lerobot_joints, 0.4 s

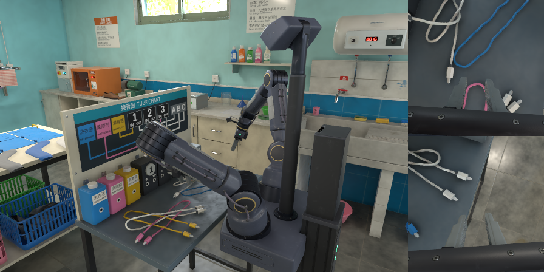R joints 2 16 -40 105 20 42 -78, 419 -426 117, 32 14 -94, 39 -92 0, 30. L joints 30 41 57 114 -43 44 -34, 414 49 106, 5 -44 -90, -99 -11 -1, 30. Torso joints 515. Base. Camera -293 976 691, 52 -80 -31, -84 -54 -1
{"right_j1.pos": 2.4, "right_j2.pos": 16.1, "right_j3.pos": -39.8, "right_j4.pos": 105.4, "right_j5.pos": 20.5, "right_j6.pos": 41.5, "right_j7.pos": -78.2, "right_grip.pos": 27, "left_j1.pos": 30.3, "left_j2.pos": 41.0, "left_j3.pos": 57.0, "left_j4.pos": 114.2, "left_j5.pos": -43.4, "left_j6.pos": 43.8, "left_j7.pos": -34.1, "left_grip.pos": 27, "t1.pos": 515.4, "forward.pos": 0.0, "left.pos": 0.0, "turn_left.pos": 0.0}

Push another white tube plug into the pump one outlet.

{"right_j1.pos": 2.2, "right_j2.pos": 16.1, "right_j3.pos": -39.9, "right_j4.pos": 105.4, "right_j5.pos": 20.3, "right_j6.pos": 41.5, "right_j7.pos": -78.1, "right_grip.pos": 27, "left_j1.pos": 42.7, "left_j2.pos": 45.6, "left_j3.pos": 67.2, "left_j4.pos": 116.3, "left_j5.pos": -40.3, "left_j6.pos": 60.2, "left_j7.pos": -66.8, "left_grip.pos": 27, "t1.pos": 515.4, "forward.pos": 0.1, "left.pos": 0.0, "turn_left.pos": 0.0}
